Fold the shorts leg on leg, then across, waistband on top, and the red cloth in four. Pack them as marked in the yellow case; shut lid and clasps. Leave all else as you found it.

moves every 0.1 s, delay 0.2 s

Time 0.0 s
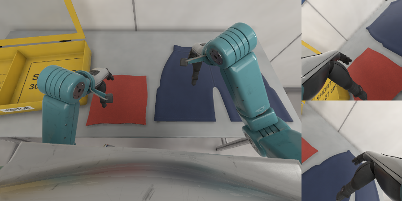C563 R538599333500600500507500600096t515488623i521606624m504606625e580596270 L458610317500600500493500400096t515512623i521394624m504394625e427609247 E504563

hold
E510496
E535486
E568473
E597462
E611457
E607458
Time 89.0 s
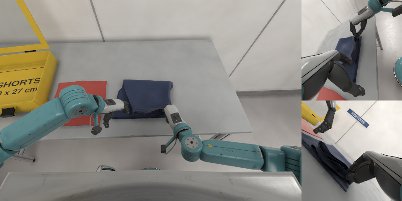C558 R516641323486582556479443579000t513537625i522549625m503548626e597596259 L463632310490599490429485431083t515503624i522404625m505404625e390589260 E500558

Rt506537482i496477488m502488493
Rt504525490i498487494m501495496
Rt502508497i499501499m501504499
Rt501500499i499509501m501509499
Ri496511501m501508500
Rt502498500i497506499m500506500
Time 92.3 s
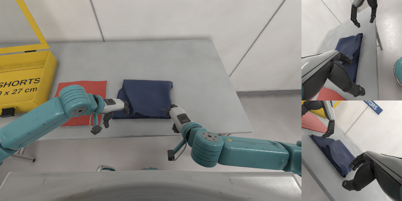C558 R520629306493597525476474594046t515516624i521577625m504578625e603591261 L463632310489599490429485431083t515503624i522404625m505404625e390588260 E500558

B499537500
B499545500
B499552499
B499558499
B499563500
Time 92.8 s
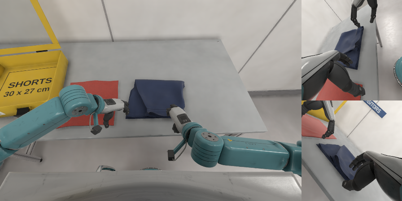C558 R521629306493597525476474594046t515516624i521577625m504578625e603591261 L463632310489599490429485431083t515503624i522404625m505404625e390589260 E500558

B499565500
B499566500
B498566499
B498564499
B499560500
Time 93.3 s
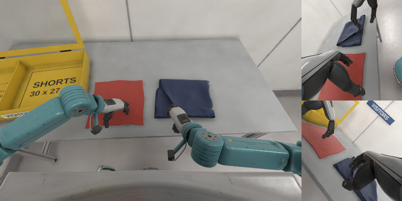C558 R521629306494597525476474594046t515516624i521577625m504578625e603591260 L463632310489599490429485431083t515503624i522404625m505404625e390588260 E500558

B499555500
B499549500
L501500500 B499542500
B500533500
B500524499
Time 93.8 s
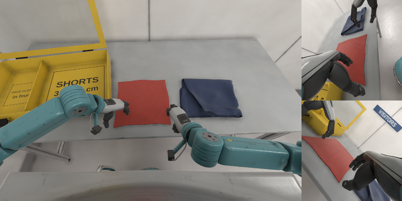C558 R521629306494597525476474594046t515516624i521578625m504578625e604591261 L464632310490599490429485431083t515503624i522404625m505404625e391588261 E500558

B500514499
hold
hold
hold
hold
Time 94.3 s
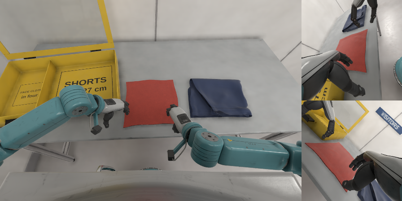C558 R521629306494597525476474594046t515516624i521578625m504578625e603591261 L463632310490599490429485431083t515503624i522404625m505404625e390589261 E500558

hold
R500498506499500500500 L504497505500498500500t500498500i500501500m499501500
R501496513498500500500m500499500 L509494511501495499500t500496500i500504500m499503500
R501495523497501499500 L514490519502492499500t500494501
R501494529496501499500t500501500 L516488525502489498500t500487501i499509501m500505500
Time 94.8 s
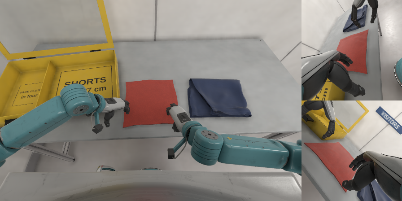C558 R521628309494597523477476594046t515516624i521578625m504577625e603590262 L466630313491599490433486427078t515500624i522407625m504406625e392590262 E500558

R502493536495501499500i500499500 L518488531503486498500t500495500i500504500m500505500
R502494541495501498500i500499500e493488525 L518489535503485498500t500495500i500505500m500503500
R501495543495502499500t500504500i500497500m500498500e491487526 L513492537503485498500t501485499i500511500m500507500
R501497544495502499500t500501500i500498500m500499500 L507496538503485498500t500498500i500504500m500504501
R501500546495502499500t500504500i500497500m500498500 L502499540503486499500t500500499i500502500m500505501
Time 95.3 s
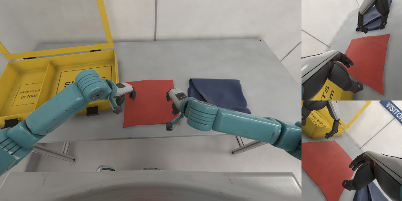C558 R522626327497599516478484596044t515518624i521576625m504576625e599585274 L474625329496600492451491413060t515489625i521416626m504412625e405593272 E500558

R501502549495502499500t501500500i500499500m500499500 L500502542503488499500t500498500i500503500m500502500
R501504550496501499500t500499500 L498506544503489499500t501487498i500509499m500504499
R500506550496501499500t500499500 L497508544503489499500t500497500i500504500m500505500
R501507547496502499500e477490522 L497509542503489500500t500501500i500501500m500505500
R501509542496502500500e477490520 L497511538503489500500t499502501i500501500m500505500
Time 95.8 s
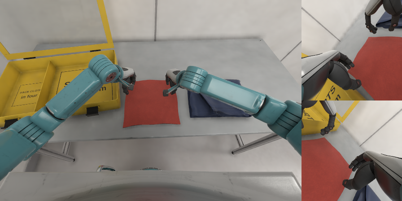C558 R523628353499600506481494598041t515519624i521574625m504575625e590580286 L474627352499600496472496404042t516479624i521425625m504419625e416592280 E500558

R501512535497502500500t500501500m500499500 L497515532503490499500m500501500
R500516528498502499500t500501500m501500500 L498518526503491499500t500491499i500506499m500502499
R500524519499501499500t500504500i500497500m500499500 L498524519502493500500t500498500i500501500m500502500
R501529513500501500500t500501500i500499500m500499500 L498528513502495500500t500497500i500501500
R501528507t500504500i500497500m500498500 L499527508501497500500t501492499i500505500m500504500
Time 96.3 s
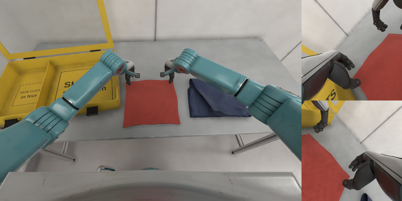C558 R523635370500600500484500599039t515520624i521574625m505574625e578578293 L473635368500600499489499401037t515477624i521428625m504423625e426590286 E500558

R500521504t500499500i500501500m500499500 L500521504501498500500t500501500i500499500m501500500
R500512501t500499500i500501500 L500511502i500499500m500502500
L500504500
R500500500500501500500
hold
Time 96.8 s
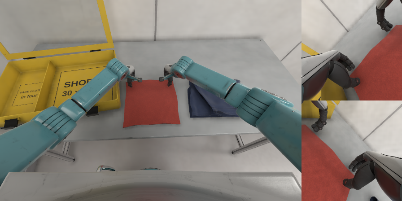C558 R523644372500600500485500599037t515521624i521573625m504573625e573580293 L473644370500600500492500400036t515478624i521427625m504426625e430591285 E500558

hold
hold
hold
R501500499
hold
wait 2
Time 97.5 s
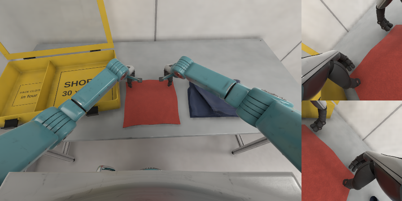C558 R523644372500600500486500599038t515520624i521573625m504573625e573580293 L473644370500600500492500400037t515479624i521427625m504427625e430591285 E500558

R500503501499500499500 L500502501499500500500
R500505502498500499500 L501505502498500500500
R500506503 L501506503497500500500
R500506503498500500500 L501506503497500501500
hold
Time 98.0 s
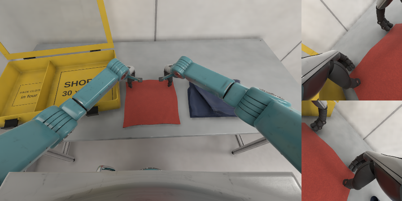C558 R524646372501600498486502599038t515520624i521573625m504573625e571580293 L473646371500600498492498400037t515479624i521427625m504427625e431590286 E500558

R500501501
R500501500
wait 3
L500501500
R500502500 L500503500
R500503500 L500504500
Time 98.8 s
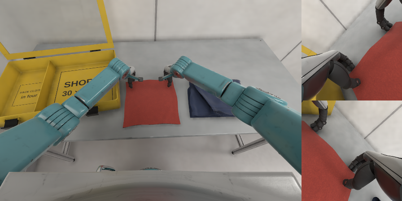C558 R523647373501600497485503599038t515520624i521573625m504573625e570580294 L473647371499600496492496400037t515479624i521427625m504427625e433590287 E500558

R500503500 L500504499
L500505499t500501500
R500503499
R500504500 L499505499i500499501
Rm500501500
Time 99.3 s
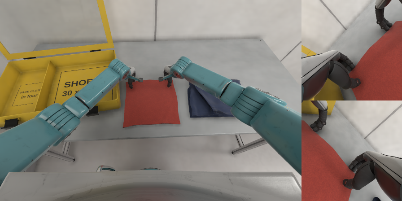C558 R523647373500600497485503599037t515520624i521573625m504573625e569580294 L474648371500600497492497400037t515479624i521428625m504427625e433590287 E500558

R500504499t500501500m499500500
R501504497t501512498i500493499m500496499 L499505497t501488498i500507499m500504499
R501504496t502524494i500486497m500492498 L499505496t502475494i500515496m500508498
R501504496t504534488i499478493m501488496 L499505495t504466488i499522493m500512496
R501503497t503527489i499482494m500489497 L499504496t503473490i499518494m500511497
R501501497t502517493i500487496m500492498 L499503496i499512496m501509498
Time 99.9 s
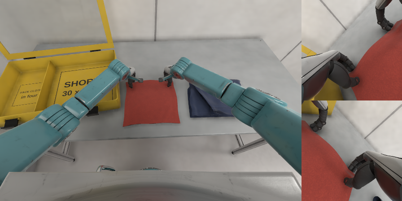C558 R523648372500600497485503599014t516536621i521563623m504567624e570581293 L473648370500600497492497400013t516464621i521438623m504433624e432591286 E500558

R502502496t501515494i500486496m500494499 L499503496t502485494i500513496m501506499
R502503496t501516493i500485495m500494499 L499504496t502484493i500515495m500506499
R502504496t501518492i499483494m500494499 L499504495t502483492i500516494m500507499
R502505496t501519491i499482493m500494499 L499505495t502482491i499517493m500508498
R502505496t501520491i498481493m501494499 L499505496t502481491i499518493
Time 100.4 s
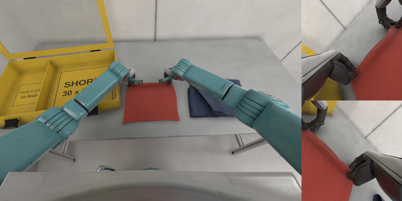C558 R524648371500600497485503599000t517544620i521560623m504558622e572581292 L473648369500600497492497400000t517455620i521441623m504441622e431592285 E500558

Rm501493498 L499505497m500507497
Rt502521490i499480492 Lt501480490i498519493
R502505499499500499500t503522489i500479491m500493497 L499506498m500508497
hold
Lt503479490i501520492
